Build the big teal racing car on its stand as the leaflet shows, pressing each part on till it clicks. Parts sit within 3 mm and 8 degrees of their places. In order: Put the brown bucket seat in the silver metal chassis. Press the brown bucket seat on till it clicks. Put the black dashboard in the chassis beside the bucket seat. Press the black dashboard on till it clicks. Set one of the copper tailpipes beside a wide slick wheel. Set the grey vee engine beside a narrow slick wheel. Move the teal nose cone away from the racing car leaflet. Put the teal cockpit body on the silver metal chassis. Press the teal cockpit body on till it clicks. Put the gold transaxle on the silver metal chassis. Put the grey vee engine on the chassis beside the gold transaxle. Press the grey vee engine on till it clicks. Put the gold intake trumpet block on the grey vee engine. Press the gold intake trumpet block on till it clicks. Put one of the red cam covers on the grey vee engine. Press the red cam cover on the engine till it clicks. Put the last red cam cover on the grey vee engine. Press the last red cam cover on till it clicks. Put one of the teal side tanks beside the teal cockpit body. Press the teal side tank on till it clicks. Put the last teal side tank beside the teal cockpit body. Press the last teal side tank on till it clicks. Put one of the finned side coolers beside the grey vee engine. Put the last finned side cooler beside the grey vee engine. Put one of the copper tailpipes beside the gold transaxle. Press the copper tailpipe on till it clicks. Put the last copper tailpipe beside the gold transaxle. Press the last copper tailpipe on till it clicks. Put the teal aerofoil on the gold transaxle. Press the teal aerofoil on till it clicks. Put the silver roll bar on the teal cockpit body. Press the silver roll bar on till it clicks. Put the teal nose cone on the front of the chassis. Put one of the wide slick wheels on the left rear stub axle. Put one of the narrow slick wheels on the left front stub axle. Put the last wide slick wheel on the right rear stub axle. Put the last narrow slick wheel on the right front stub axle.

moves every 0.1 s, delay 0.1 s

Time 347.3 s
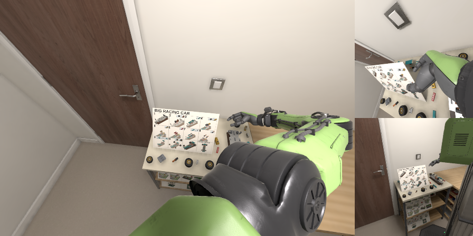C552 R576651366412545482501538592027t515518625i515576625m506544574r490540566e601573301 E462552

R477467541502497493500
R474466539502497493500
R472467537503497493500
R474470531503498494500
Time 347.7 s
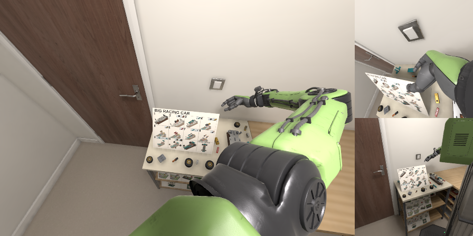C552 R566637383419554479500535593027t515518625i515576625m506544574r490540566e596560313 E462552

R477475524502499495500
R482481517502499497500
R487487512502499498500
R493494506
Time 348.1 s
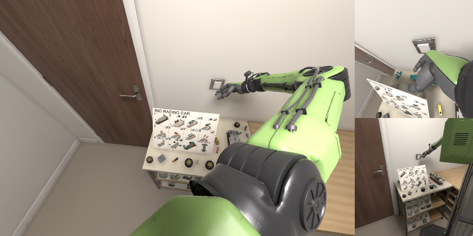C552 R557628393423560480500532595027t515518625i515576625m506544574r490540566e592553318 E462552

R498498503
R500499501500500500500
hold
R500500499
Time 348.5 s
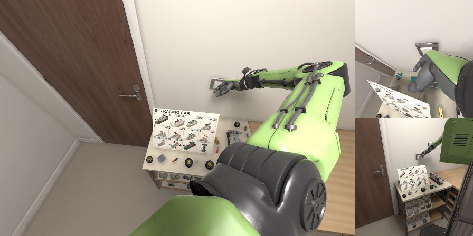C552 R556627394423561480500532595027t515518625i515576625m506544574r490540566e592552319 E462552

R500502499
R500506499e500506500
R500511500e500511500
R500516501e499516501
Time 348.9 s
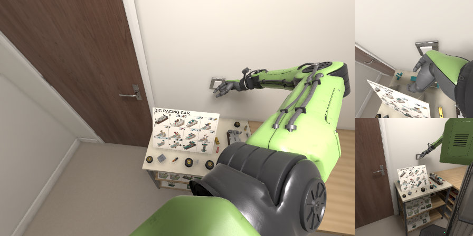C552 R556627394423561479500532595027t515518625i515576625m506544574r490540566e592553319 E462552

R500518501e499518501
R499522500e500521500
R499526500e501523499
R500529500e501524499
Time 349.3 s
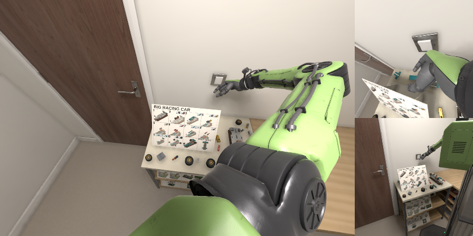C552 R556627394423561480500532595027t515518625i515576625m506544574r490540566e592553318 E462552

R500527500e500524500
R500525501e500523500
R500525502e500523500
R500524502e500523500
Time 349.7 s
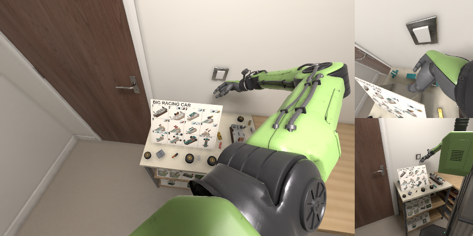C552 R556628393423561480501532595027t515518625i515576625m506544574r490540566e592553318 E462552

R500524501e500523500
R500524501e500523500
R500524501e500523500
R500524501e500523500
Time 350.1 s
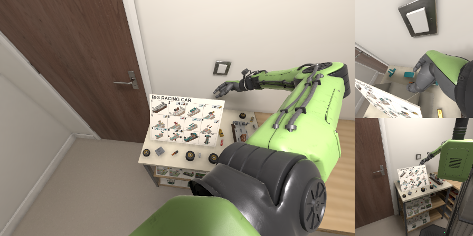C552 R556628393423561480501532595027t515518625i515576625m506544574r490540566e592553318 E462552

R500524501e500523500
R500524501e500523500
R500524501e500523500
R500524501e500522500
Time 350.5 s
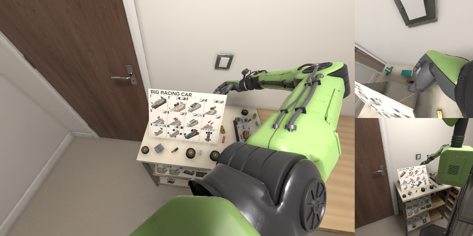C552 R556628393423561480501532595027t515518625i515576625m506544574r490540566e592553318 E462552

R499525501e500523500
R499524501e500522500
R500524501e500523500
R500524501e500523500
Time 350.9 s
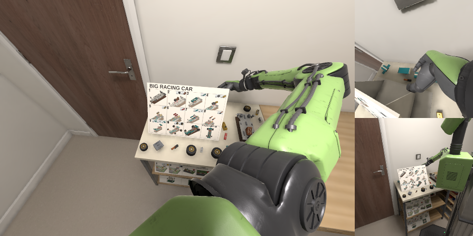C552 R556628393423561480501532595027t515518625i515576625m506544574r490540566e592553318 E462552

R500526501e500523500
R500525501e500523500
R500524501e500523500
R500524501e500523500
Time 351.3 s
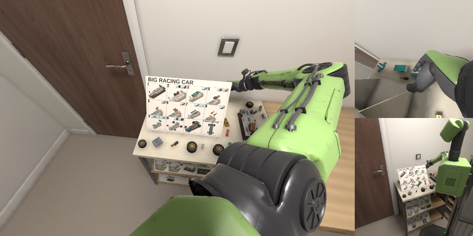C552 R556628393423561480501532595027t515518625i515576625m506544574r490540566e592553318 E462552

R500522501e499522501
R500518501e499521502
R500513501e499516501
R499508500e499509501
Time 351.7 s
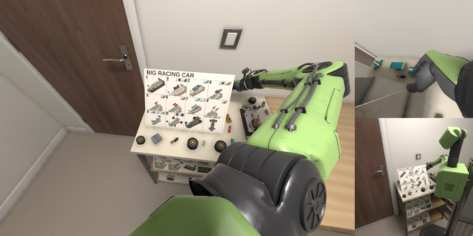C552 R556627394423561479500532595027t515518625i515576625m506544574r490540566e592553318 E462552

R499504500e500503500
hold
hold
hold
R499501502502499497500
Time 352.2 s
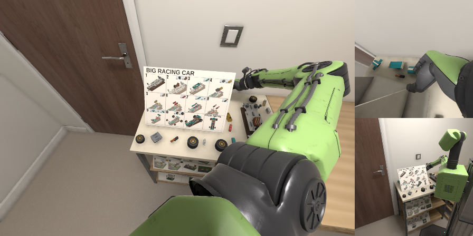C552 R556627394423561480500532595027t515518625i515576625m506544574r490540566e592552319 E462552

R498502505505498494500
R497502509508497491500
R497502511510496488500
R496502512510495487500
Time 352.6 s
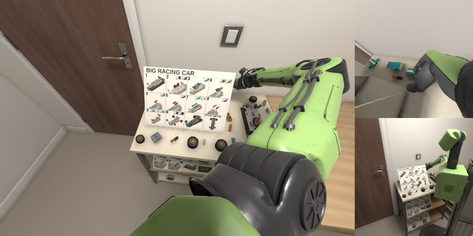C552 R556628397432571483499522598027t515518625i515576625m506544574r490540566e590550320 E462552

R496502512510496487500
R497501512510496487500
R497501511510495487500
R497501510509496489500
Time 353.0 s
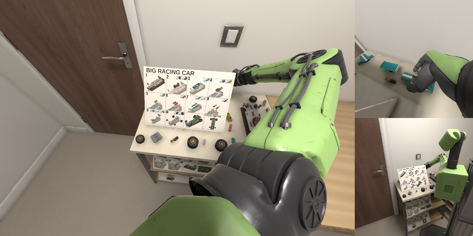C552 R555629403447584490495508600027t515518625i515576625m506544574r490540566e587546323 E462552

R498501507507497491500
R498500505506497493500
R499500504504498495500
R499500502502499497500
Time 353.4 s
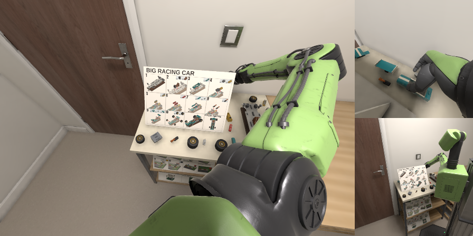C552 R555629405457590496492500600027t515518625i515576625m506544574r490540566e585545324 E462552

hold
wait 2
R500501499500501500500
R499502499
hold
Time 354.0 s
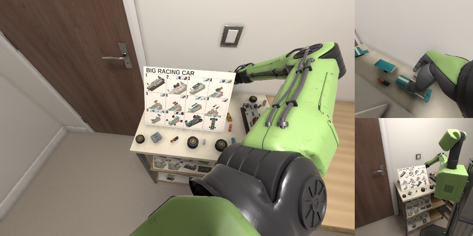C552 R555630406458591496492500600027t515518625i515576625m506544574r490540566e585545324 E462552

hold
hold
R500502500
R500508500e501509499
R500517500e501517499
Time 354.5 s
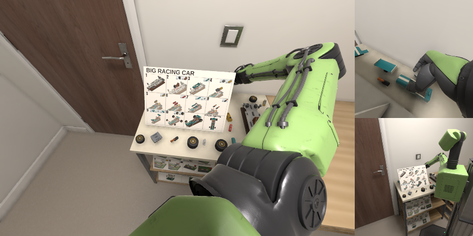C552 R554630405458591496492500600027t515518625i515576625m506544574r490540566e585546324 E462552

R500524500e501523499
R500527500e501524499
R500524500e500524500
R500518501e500520500
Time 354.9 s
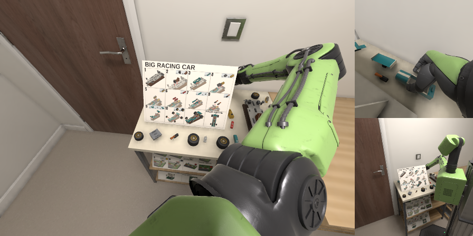C552 R554631405458591497492500600027t515518625i515576625m506544574r490540566e585546324 E462552

hold
hold
R499499499
hold
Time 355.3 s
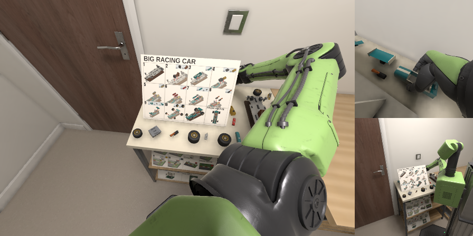C552 R554630406458591497492500600027t515518625i515576625m506544574r490540566e585545324 E462552

hold
Rt500504500i500497500
Rt500505500i500495500
Rt500505500i500495500
Rt500505500i500495500
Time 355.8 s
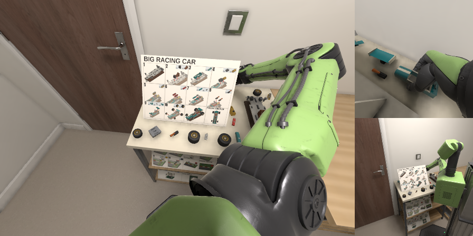C552 R554630405458591496492500600022t515521625i515573625m506544574r490540566e585545324 E462552

Rt500502499i500498499
Rt500510498i501490498m500500499r500500498
Rt501517496i502483496m500500497r500500497
Rt501520495i502480495
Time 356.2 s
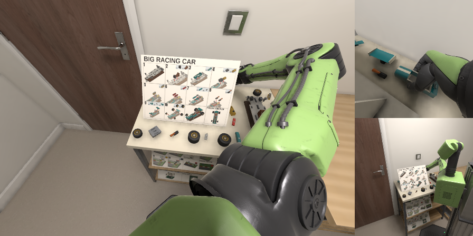C552 R554630405458591496492500600020t515523624i515571625m506544573r490540565e585545324 E462552

Rt502520495m500500497r500500497
Rt502521495m500500497r500500497
Ri503481495m500500497
Rm500500497r500500497
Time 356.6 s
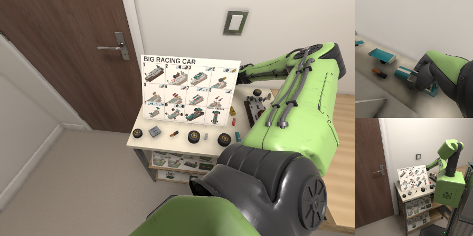C552 R554630405458591496492500600019t515524624i515570625m506544569r490540561e585545324 E462552

hold
Rm500500497r500501497
R500495500e501496499
R500488500e501489499
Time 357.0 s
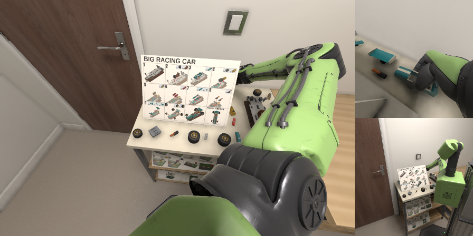C552 R554630405458591496492500600019t515524624i515571625m506544566r490541558e585545324 E462552

R500481500m500501498r500501499e501482499
R500481499e501481499
R499487499e501487499
Rm500500499r500501499
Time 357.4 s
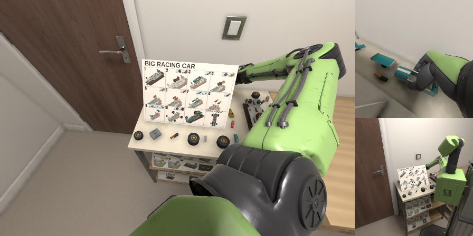C552 R554630406458591497492500600019t515524624i515571625m506545564r490542557e585545324 E462552

R500499500
hold
R500499500
hold
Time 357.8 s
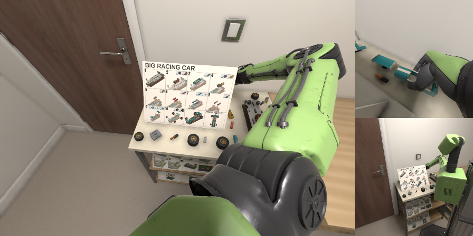C552 R554630405458591496492500600019t515524624i515571625m506545563r490543556e585545324 E462552

R500499499499501501500
R501499497497502504500
R502498494495503507500
R502497492493504511500
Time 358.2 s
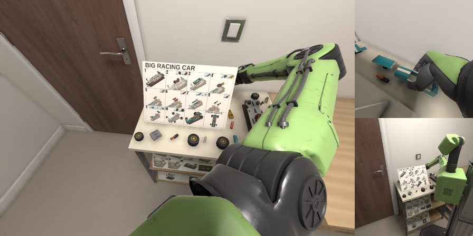C552 R555630404453588494494504600019t515524624i515571625m506545563r490543556e586546324 E462552

R503496491491505512500
R503497490490505513500
R503496490490505513500
R504495489489505513500
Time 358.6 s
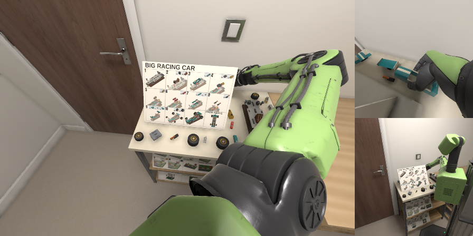C552 R555628400437576487499517599019t515524624i515571625m506545563r490543556e589549321 E462552

R504495489490504511500
R503496491491503509500
R502496493493503508500t503520495
R502497495495502506500
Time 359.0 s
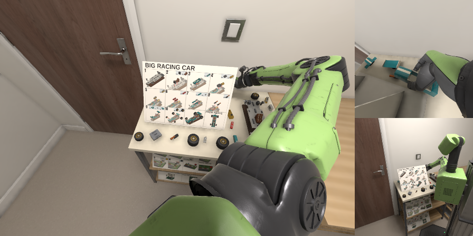C552 R556626396426565481501530595019t515524624i515571625m506545563r490543556e590551320 E462552

R501498496497501504500
hold
hold
hold
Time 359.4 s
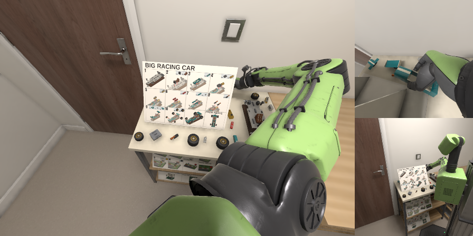C552 R556625395424561480501532595019t515524624i515571625m506545563r490543556e591551319 E462552

R504499500502498498500
R509500501505496496500
R514500502508494493500
R517500502509492492500
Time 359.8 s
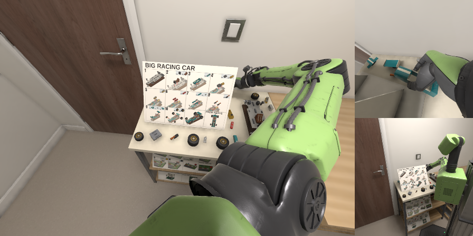C552 R560626396428566480498526596019t515524624i515571625m506545563r490543556e591552319 E462552

R519499503510491491500
R520499502510491490500
R520500502510491490500
R520499502510491490500
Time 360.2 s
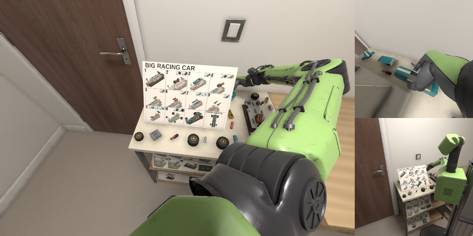C552 R569626397440578482488513598019t515524624i515571625m506545563r490543556e591552319 E462552

R519499502510491491500
R519499502509492490500
R517499502508493491500
R514498501507493493500
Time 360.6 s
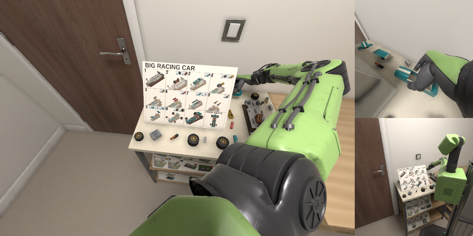C552 R577626398453587487477503597019t515524624i515571625m506545563r490543556e591552319 E462552

R511498500505495495500
R508499500503497496500
hold
R501499500501499499500
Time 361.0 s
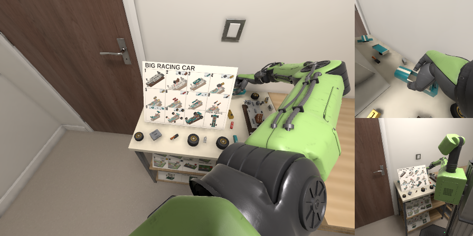C552 R581626398459591489472499596019t515524624i515571625m506545563r490543556e591552319 E462552

hold
hold
R499500500
R499505500e500505500
R500513500e500513500
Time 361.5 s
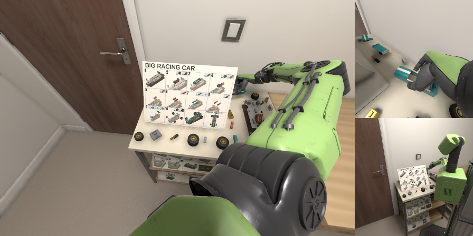C552 R581626398459591489471499596019t515524624i515571625m506545563r490543556e591553319 E462552

R500521500e500521500
R500523501e500523500
R500521501e500522500
R500514500e500515500
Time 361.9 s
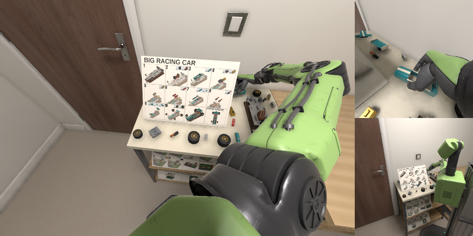C552 R581626398459591489471499596019t515524624i515571625m506545563r490543556e591553319 E462552

hold
hold
hold
hold
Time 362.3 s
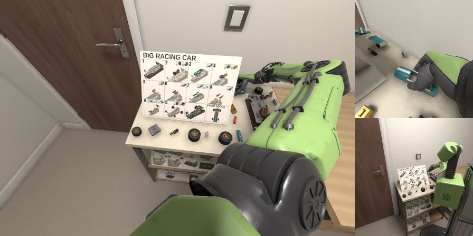C552 R581626398459591489471499596019t515524624i515571625m506545563r490543556e591552319 E462552

Rt503518495i502482495
R500500500t501508498i501492498
Rt500499500i500501500
Rt499498500i500502500
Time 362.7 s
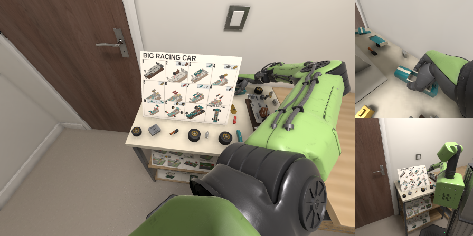C552 R581626398459591489471499596020t516523624i515571625m506545563r490543556e591552319 E462552

Rt500497500i500503500
Rt500497500i500503500
Rt500494500i500505500m500499504r500499503
Ri500503500m500499506r500498506
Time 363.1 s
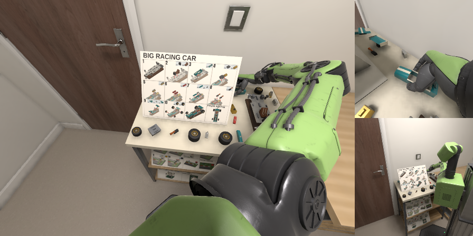C552 R581626398459591489471499596026t516519624i515576625m506544564r490542556e591552319 E462552

Rt500497500m500500506r500497507
Rm500500506r500499506
Rm500500505r500500504
Rm500500504
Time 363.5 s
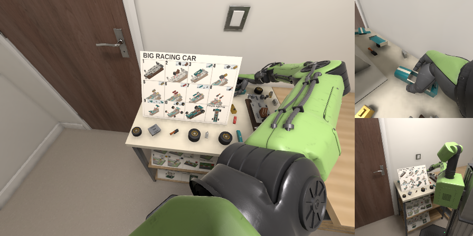C552 R581626398459591489471499596030t515516624i515577625m506544572r490540564e591552319 E462552

hold
Rm500500501r500500501
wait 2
R500497500
R500491500e500492500
R500483500e500483500
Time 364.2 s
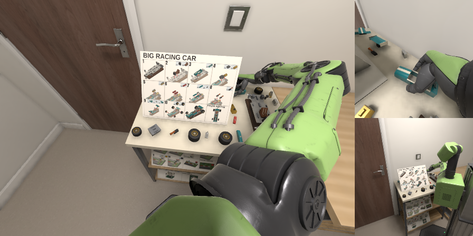C552 R581626398459591489471499596030t515516624i515577625m506544574r490540566e591551319 E462552

R499476499e500477500
R499472499e499476501
R499473499e499476501
R499474499e499476501
